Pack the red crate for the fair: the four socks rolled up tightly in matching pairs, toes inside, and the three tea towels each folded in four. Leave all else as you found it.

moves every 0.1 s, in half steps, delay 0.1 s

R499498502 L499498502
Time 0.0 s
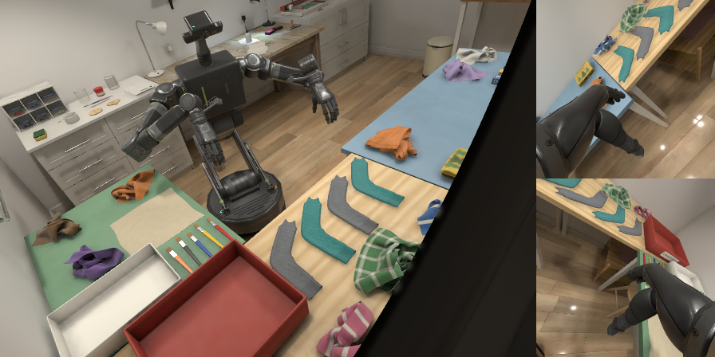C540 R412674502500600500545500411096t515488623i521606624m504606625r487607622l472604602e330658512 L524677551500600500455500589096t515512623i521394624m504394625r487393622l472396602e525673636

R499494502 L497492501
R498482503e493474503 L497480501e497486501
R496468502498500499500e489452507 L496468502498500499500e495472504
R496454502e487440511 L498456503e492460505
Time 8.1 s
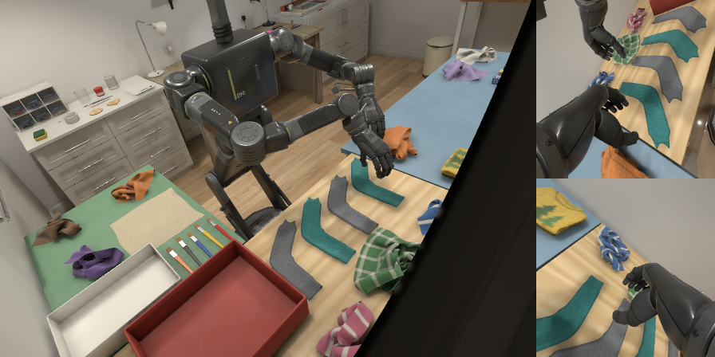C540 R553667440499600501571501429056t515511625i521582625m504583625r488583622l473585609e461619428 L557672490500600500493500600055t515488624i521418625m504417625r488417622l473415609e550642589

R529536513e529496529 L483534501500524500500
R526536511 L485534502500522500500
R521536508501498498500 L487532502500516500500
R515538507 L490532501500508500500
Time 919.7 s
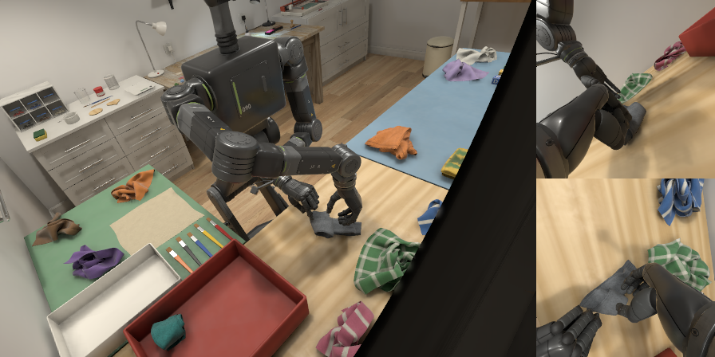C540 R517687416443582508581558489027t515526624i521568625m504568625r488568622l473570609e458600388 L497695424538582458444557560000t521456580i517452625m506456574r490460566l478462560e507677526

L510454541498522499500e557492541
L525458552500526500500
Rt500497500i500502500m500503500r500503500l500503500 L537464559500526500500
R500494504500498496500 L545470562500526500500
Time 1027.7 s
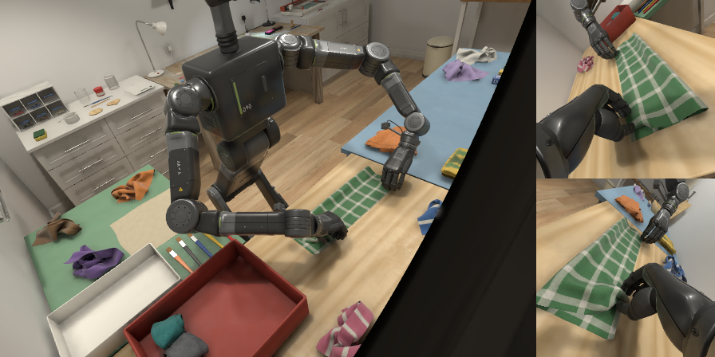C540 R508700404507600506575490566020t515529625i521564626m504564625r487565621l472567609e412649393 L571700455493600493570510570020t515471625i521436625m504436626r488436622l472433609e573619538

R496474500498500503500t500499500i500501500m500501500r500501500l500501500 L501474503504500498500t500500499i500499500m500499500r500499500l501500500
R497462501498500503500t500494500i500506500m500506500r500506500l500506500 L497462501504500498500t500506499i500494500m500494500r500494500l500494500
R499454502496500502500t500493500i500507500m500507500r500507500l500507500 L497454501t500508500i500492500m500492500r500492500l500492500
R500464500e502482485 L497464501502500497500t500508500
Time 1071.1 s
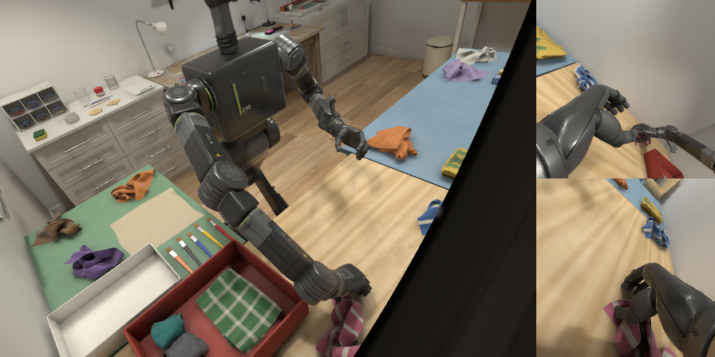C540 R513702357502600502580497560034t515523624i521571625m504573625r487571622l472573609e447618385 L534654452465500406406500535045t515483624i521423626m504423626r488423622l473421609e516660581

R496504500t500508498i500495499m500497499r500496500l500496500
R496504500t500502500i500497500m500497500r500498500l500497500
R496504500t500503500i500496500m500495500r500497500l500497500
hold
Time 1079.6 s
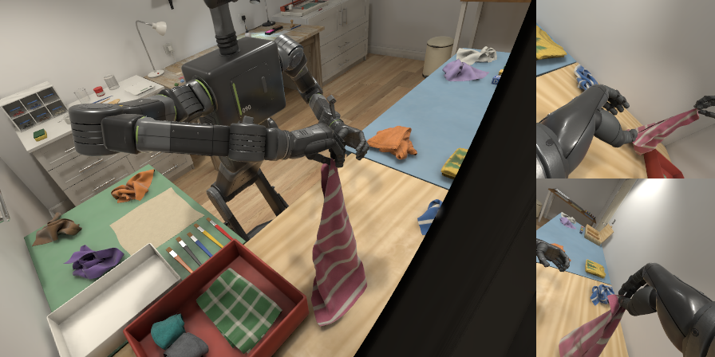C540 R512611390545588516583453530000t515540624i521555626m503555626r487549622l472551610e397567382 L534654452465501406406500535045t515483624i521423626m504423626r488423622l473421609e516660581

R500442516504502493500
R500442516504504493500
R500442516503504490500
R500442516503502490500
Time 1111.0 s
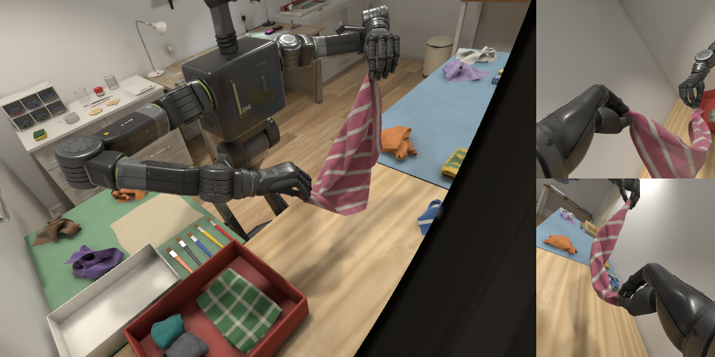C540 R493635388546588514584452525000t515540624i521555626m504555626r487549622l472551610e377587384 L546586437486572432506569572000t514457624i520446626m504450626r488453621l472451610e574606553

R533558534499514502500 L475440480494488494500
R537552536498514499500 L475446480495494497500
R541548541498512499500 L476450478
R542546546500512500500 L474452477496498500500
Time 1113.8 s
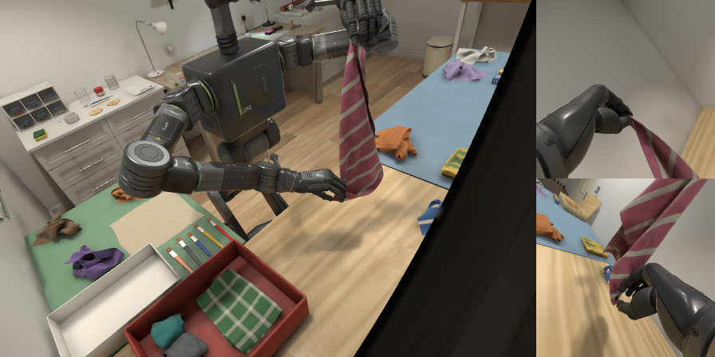C540 R515662410547588502588453504015t515532624i521562625m504562625r487563622l472565610e413591375 L533561423497567426502575567000t514457624i520446626m504449626r488453621l472451610e576594524

R487492502t500499500i500501500m500501500r500501500l500501500
R482490499502496497500t500494500i500506500m500506500r500506500l500506500
R474490496506492494500t500499500i500501500m500501500r500501500l500501500
R465490493511488493500t500494500i500506500m500506500r500506500l500506500
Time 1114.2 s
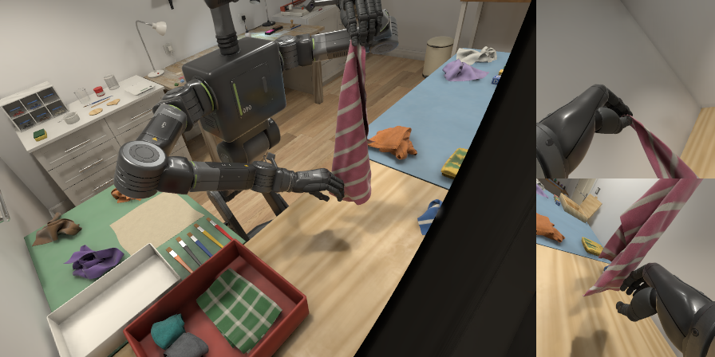C540 R513661410548588503588452505022t515528624i521566625m504566625r487566622l472568610e409591375 L533561423497567426502575567000t514457624i520446626m504449626r488453621l472451610e576594524

R455488489515484490500t500499500i500501500m500501500r500501500l500500499
R456488488515484490500t500494500i500506500m500506500r500506500l500506500
R462492489514486492500t500493500i500506500m500507500r500507500l500507500
R472496492514488492500t500493500i500506500m500506500l500507500
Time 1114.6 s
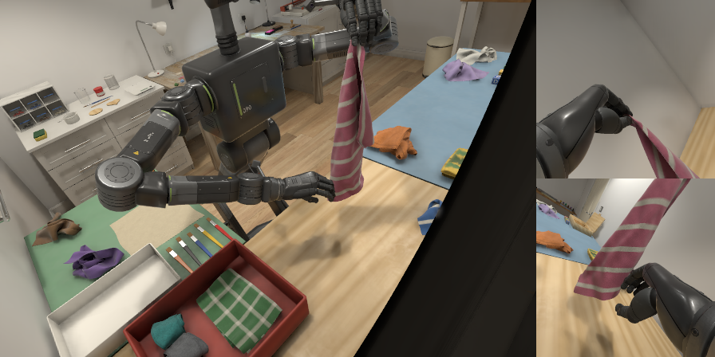C540 R505659408552584517584446509031t515524624i521570625m504570625r487571622l472572609e391602378 L533561423497567426502575567000t514457624i520446626m504449626r488453621l472451610e576594524

R475498492516496493500t500497500i500502500m500502500r500502500l500502500
R475496492523508493500t500497500i500502500m500502500r500502500l500502500
R476494493529514494500
R477496496531516495500
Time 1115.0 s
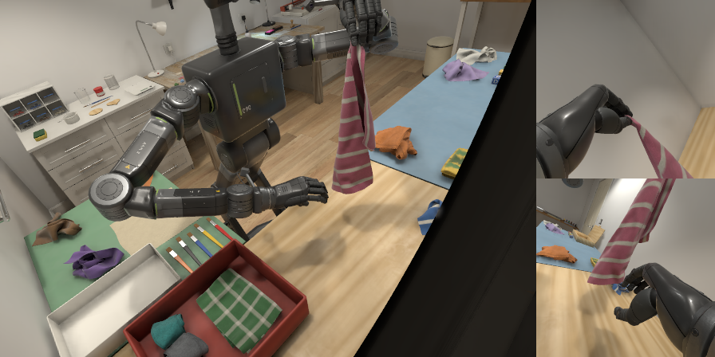C540 R499658406555578528581441504042t515518624i521576625m504576625r487576622l472579609e379616384 L533561423497567426502574567000t514457624i520446626m504449626r488453621l472451610e576594524

R479496497529518494500
R479496497529518494500
R481498496531516495500
R481498496531516495500
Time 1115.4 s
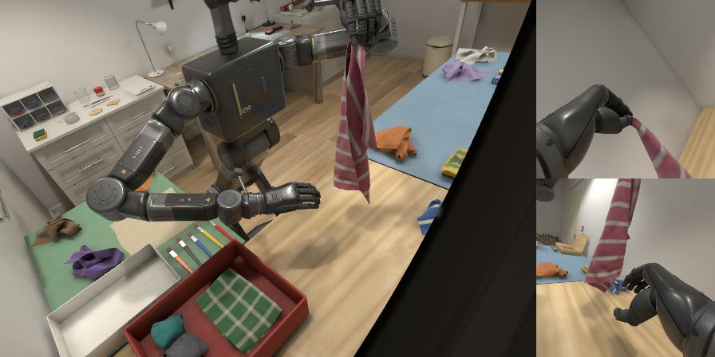C540 R495657405562569537578440481046t515516624i521577625m504577625r487578622l472580609e371623391 L533561423497567426502575567000t514457624i520446626m504449626r488453621l472451610e576594524

R483498497531516495500
R483498497531516495500
R483500497531518495500
R482500499529518494500
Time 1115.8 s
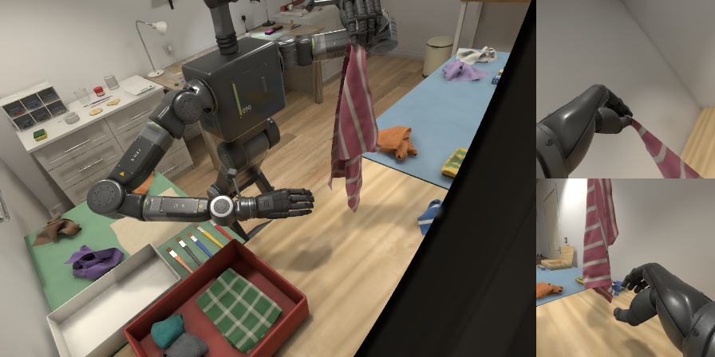C540 R491657404569557544572444458046t515516624i521577625m504577625r487578622l472580609e365629398 L533561423497567426502575567000t514457624i520446626m504449626r488453621l472451610e576594524

R484500500529516494500
R487500499531516495500
R489500498531516495500
R489500498529516494500
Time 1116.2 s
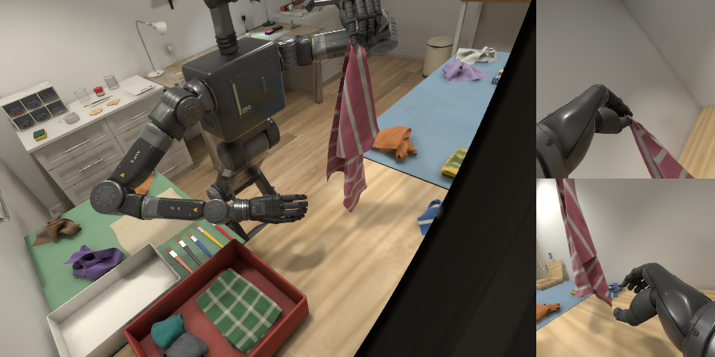C540 R487657404577544546564454438046t515516624i521577625m504577625r487578622l472580609e360635407 L532561424497567425502575567000t514457624i520446626m504449626r488453621l472451610e576594524

R491500499529516494500
R491500499531516495500
R491500499531518495500
R492500502530518497500
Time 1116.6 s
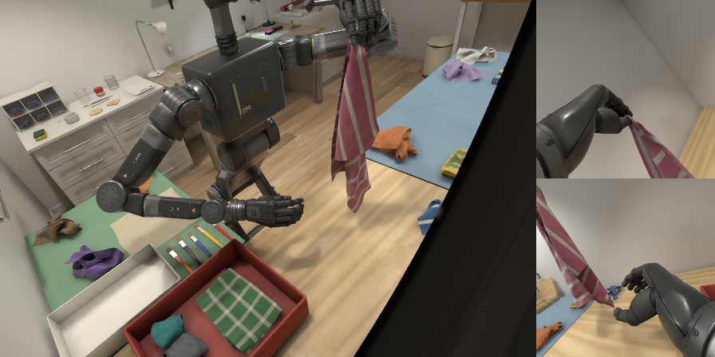C540 R485656403584531545554467422046t515516624i521577625m504577625r487578622l472580609e357641416 L532561424497567425502575567000t514457624i520446626m504449626r488453621l472451610e576594524

R495500501530516497500
R496502500529516494500
R497502501529516494500
R498500503526514495500
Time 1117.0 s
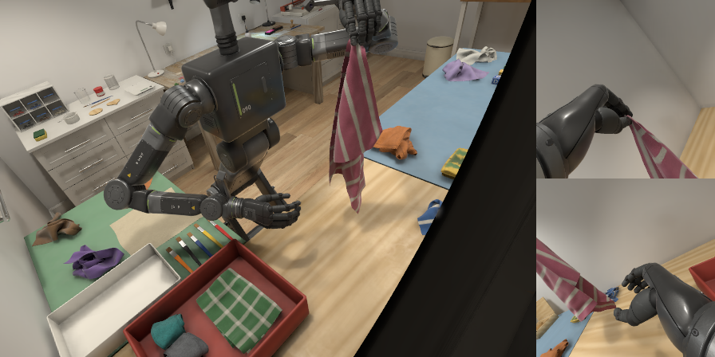C540 R484656403590518539542484411046t515516624i521577625m504577625r487578622l472580609e356647426 L532561424497567425502575567000t514457624i520446626m504449626r488453621l472451610e576594524

R499500502521512496500
R500500500515510498500
R502498501510506499500
hold
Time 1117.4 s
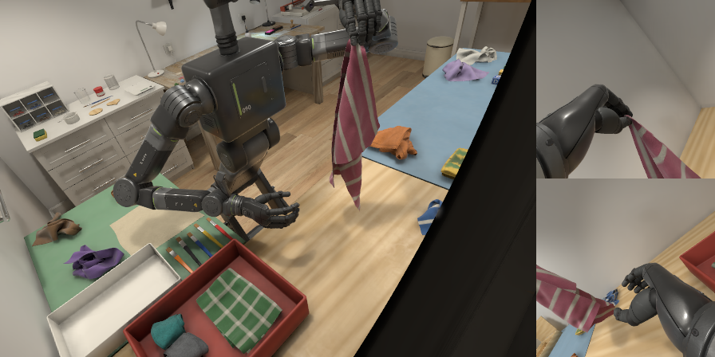C540 R484656403594510533533498406046t515516624i521577625m504577625r487578622l472580609e357653435 L532561424498567425502575567000t514457624i520446626m504449626r488453621l472451610e576594524

R500500500
hold
hold
hold
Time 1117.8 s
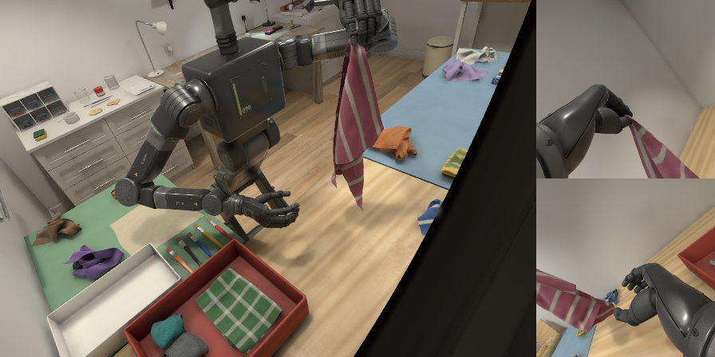C540 R484656403594509532532500405046t515516624i521577625m504577625r487578622l472580609e357653435 L532561424498567425502575567000t514457624i520446626m504449626r488453621l472451610e576594524

hold
hold
hold
hold
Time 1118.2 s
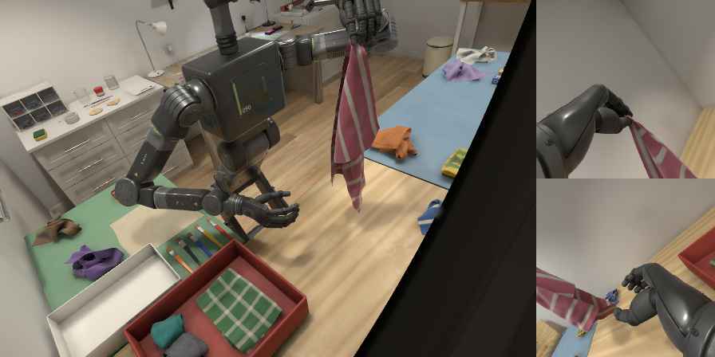C540 R484656403594509532533500405046t515516624i521577625m504577625r487578622l472580609e357653435 L532561424498567425502575567000t514457624i520446626m504449626r488453621l472451610e576594524

hold
hold
hold
hold
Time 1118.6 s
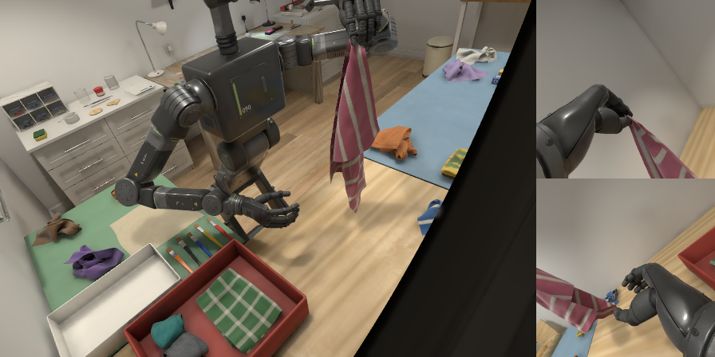C540 R484656403594509532533500405046t515516624i521577625m504577625r487578622l472580609e357653435 L532561424498567425502575567000t514457624i520446626m504449626r488453621l472451610e576594524

hold
hold
hold
hold
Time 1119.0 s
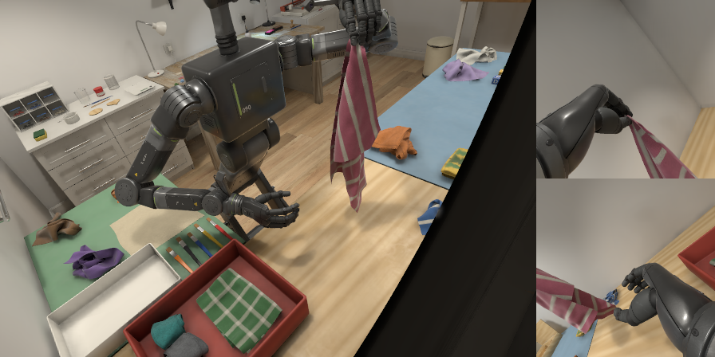C540 R484656403594509532533500405046t515516624i521577625m504577625r487578622l472580609e357653435 L532561424498567425502575567000t514457624i520446626m504449626r488453621l472451610e576594524

hold
hold
hold
hold
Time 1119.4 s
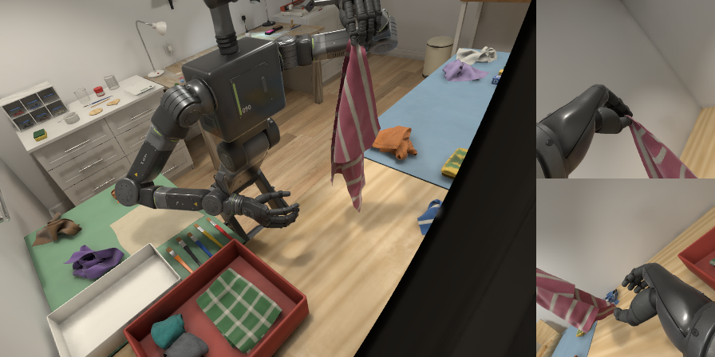C540 R484656403594509532533500405046t515516624i521577625m504577625r487578622l472580609e357653435 L532561424498567425502575567000t514457624i520446626m504449626r488453621l472451610e576594524

hold
hold
hold
hold
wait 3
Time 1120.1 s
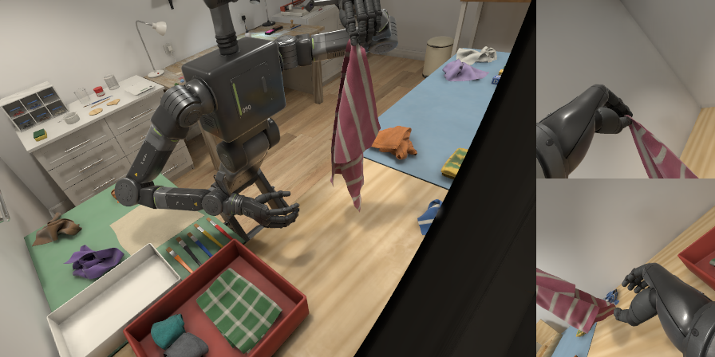C540 R484656403594509532533500405046t515516624i521577625m504577625r487578622l472580609e357653435 L532561424498567425502575567000t514457624i520446626m504449626r488453621l472451610e576594524

hold
hold
hold
hold
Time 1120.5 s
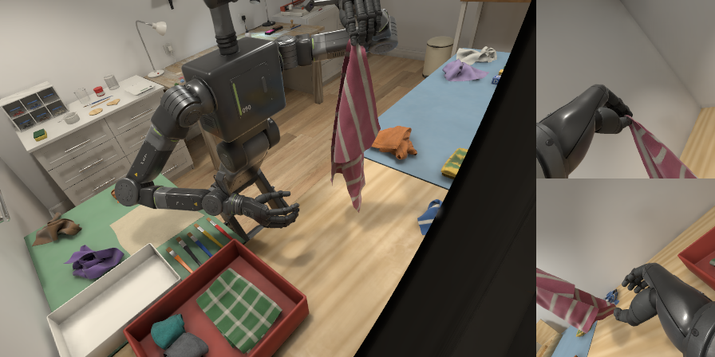C540 R484656403594509532533500405046t515516624i521577625m504577625r487578622l472580609e357653435 L532561424498567425502575567000t514457624i520446626m504449626r488453621l472451610e576594524

hold
hold
hold
hold
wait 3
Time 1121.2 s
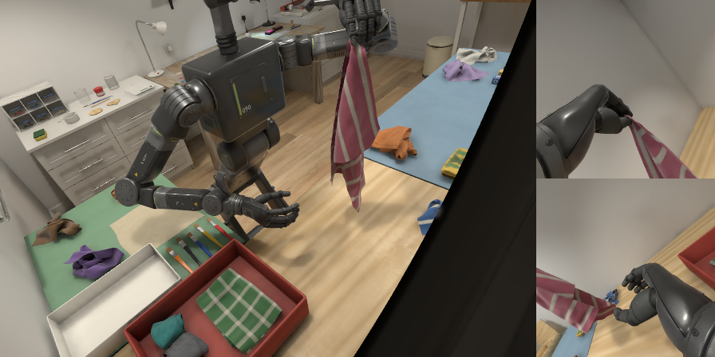C540 R484656403594509532533500405046t515516624i521577625m504577625r487578622l472580609e357653435 L532561424498567425502575567000t514457624i520446626m504449626r488453621l472451610e576594524

hold
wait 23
R512498500501494498500
R524500498502488497500
R537500497504480498500
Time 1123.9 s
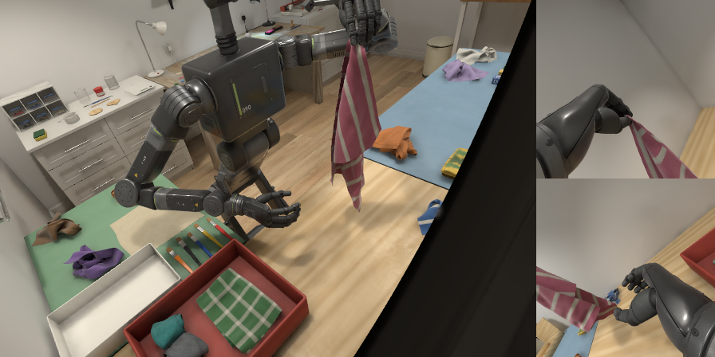C540 R485656403593508535535500406046t515516624i521577625m504577625r487578622l472580609e357653434 L532561424498567425502575567000t514457624i520446626m504449626r488453621l472451610e576594524

R545500499505474496500
R548500501503472495500
R550502502503470495500
R548500506505468496500
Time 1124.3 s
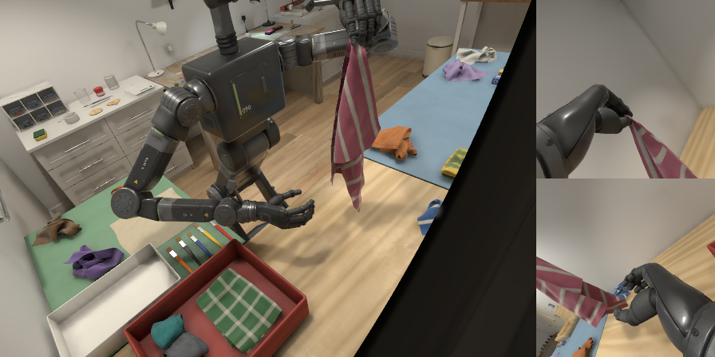C540 R494656404585503552552501415046t515516624i521577625m504577625r487578622l472580609e364649416 L533561423498567426502575567000t514457624i520446626m504449626r488453621l472451610e576594524

R546500509506468494500e557466420
R543500514506468494500
R543500519503468495500
R540500522502472497500
